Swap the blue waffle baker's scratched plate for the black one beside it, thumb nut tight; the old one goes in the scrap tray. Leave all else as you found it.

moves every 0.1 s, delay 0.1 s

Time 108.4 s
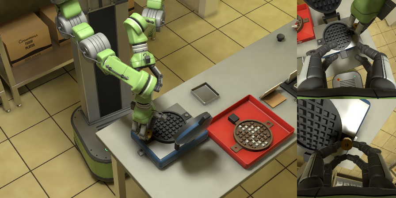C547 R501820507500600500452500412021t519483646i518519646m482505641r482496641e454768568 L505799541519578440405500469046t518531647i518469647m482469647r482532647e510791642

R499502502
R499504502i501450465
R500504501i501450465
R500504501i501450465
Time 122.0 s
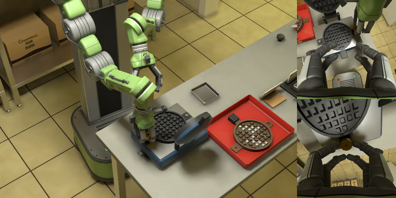C547 R501823503500600500556500417030t519477646i518523646m482508641r482491641e458785561 L505799541519578440405500469046t518531647i518469647m482469647r482532647e510791642

R507499496499439500500t500499500i500501500m500510503r500491503
R508499498500439500500t500501501m500512504r500489504
R509499500500439500500t500500501m500512504r500489504
R509499502499439500500r500492502
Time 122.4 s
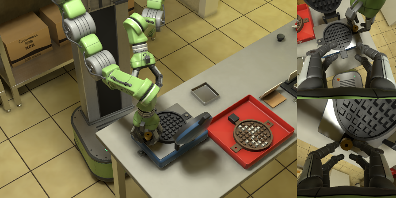C547 R504823501500600500599500488032t519476646i518524646m482518645r482482644e460782560 L505799541519578440405500469046t518531647i518469647m482469647r482532647e510791642

R508499504499439500500m500504501r500495501
R507499505500439500500r500497501
R506499507500439500500m500502501
R505499508499439500500
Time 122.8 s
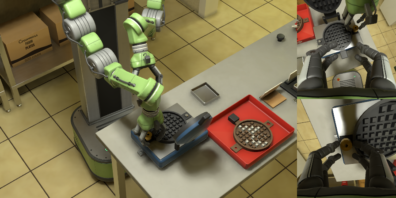C547 R507823502500600500580500560032t519476647i518524646m482523646r482476646e461780560 L505799541519578440405500469046t518531647i518469647m482469647r482532647e510791642

R504500510499439500500
R502499510500439500500
R499499510500439501500
R497499510500439500500
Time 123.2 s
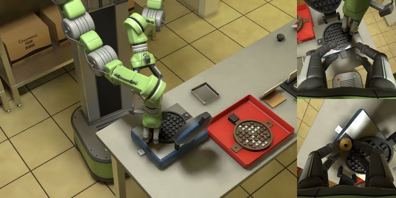C547 R509823505500600500496500600032t519476647i518524646m482524647r482476646e460779563 L505799541519578440405500469046t518531647i518469647m482469647r482532647e510791642

R496500509500439500500
R494500508500439500500
R493500507499439500500
R491499505499439500500
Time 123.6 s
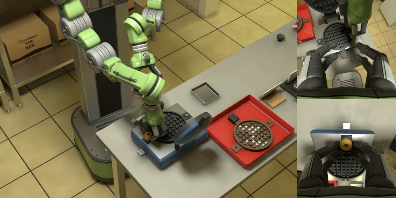C547 R507823509500600500421500561032t519476647i518524646m482524647r482476646e458778567 L505799541519578440405500469046t518531647i518469647m482469647r482532647e510791642

R490499503500439500500
R490499501500439501500
R490500499500439501500
R491499497500439500500e495486501 Le500501499
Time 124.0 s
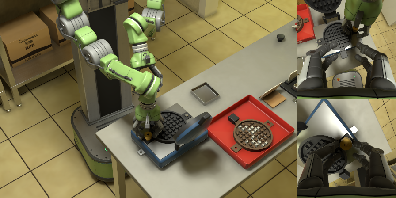C547 R504823509500600499402500479032t519476647i518524646m482524647r482476646e455775568 L505799541519578440405500469046t518531647i518469647m482469647r482532647e510791642

R492499496500441500500
R494499496500450500500
R496501497500461500500
R498499498500478500500
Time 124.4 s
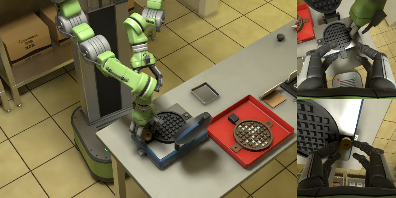C547 R501824508500600500444500417032t519476647i518524646m482524647r482476646e454770568 L505799541519578440405500469046t518531647i518469647m482469647r482532647e510791642

hold
R500499501499499500500
R500499501
hold
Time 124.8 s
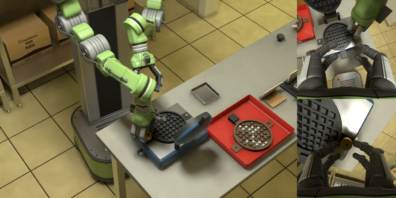C547 R500824507500600500455500411032t519476647i518524646m482524647r482475646e454770568 L505799541519578440405500469046t518531647i518469647m482469647r482532647e510791642

hold
hold
R500500501500502500500t500506500i500495500m500494500r500505500
R500499502500506500500t500512500i500490500m500488500r500511500
R501499503500518500500i500489500r500511500
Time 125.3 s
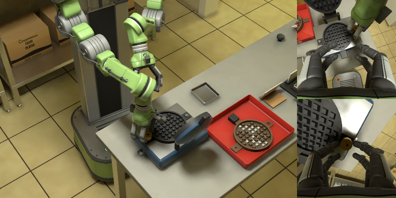C547 R501824507500600500453500412028t519478647i518522646m482522647r482478646e454770568 L505799541519578440405500469046t518531647i518469647m482469647r482532647e510791642

R503499505500531500500t500512495i500483493m500484493r500516494
R505500505500545500500t500524486i500465480m500470481r500529482
R507500505500555500500t500532480i500455470m500464473r500535474
R508498504500560500500m500472479r500528479
